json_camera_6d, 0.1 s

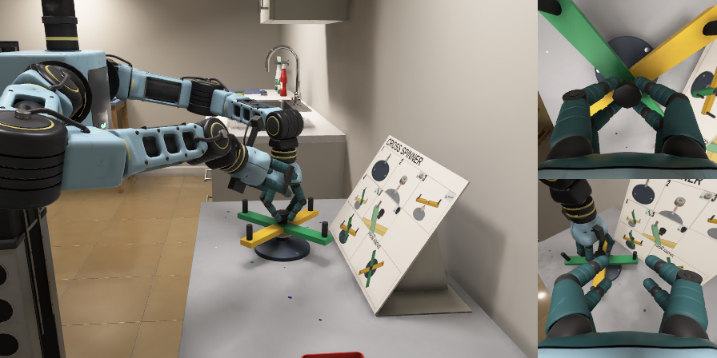R 15 4 934, 55 30 78, 77 18 -61, 46, tips 19 -31 131, 19 31 131, -19 31 131, -19 -31 131. L 34 85 1136, -1 96 28, 98 -5 20, 17, tips 19 16 130, 19 -17 130, -19 -15 130, -19 15 130. Base. Camera 502, 1 -96 -29
{"right": {"position": [0.015, 0.004, 0.934], "rotation": [0.323, -0.938, 0.127, 0.768, 0.182, -0.613], "gripper": 0.046, "thumb": [0.019, -0.031, 0.131], "index": [0.019, 0.031, 0.131], "middle": [-0.019, 0.031, 0.131], "ring": [-0.019, -0.031, 0.131]}, "left": {"position": [0.034, 0.085, 1.136], "rotation": [-0.203, -0.280, 0.938, 0.979, -0.052, 0.196], "gripper": 0.017, "thumb": [0.019, 0.016, 0.130], "index": [0.019, -0.017, 0.130], "middle": [-0.019, -0.015, 0.130], "ring": [-0.019, 0.015, 0.130]}, "base": [0.000, 0.000, 0.000]}

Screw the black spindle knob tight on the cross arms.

{"right": {"position": [0.015, 0.004, 0.934], "rotation": [0.323, -0.938, 0.127, 0.769, 0.182, -0.613], "gripper": 0.046, "thumb": [0.019, -0.031, 0.131], "index": [0.019, 0.031, 0.131], "middle": [-0.019, 0.031, 0.131], "ring": [-0.019, -0.032, 0.131]}, "left": {"position": [0.034, 0.084, 1.136], "rotation": [0.379, -0.270, 0.885, 0.925, 0.116, -0.361], "gripper": 0.003, "thumb": [0.018, 0.000, 0.123], "index": [0.019, 0.009, 0.117], "middle": [-0.019, 0.010, 0.117], "ring": [-0.019, -0.009, 0.118]}, "base": [0.000, 0.000, 0.000]}
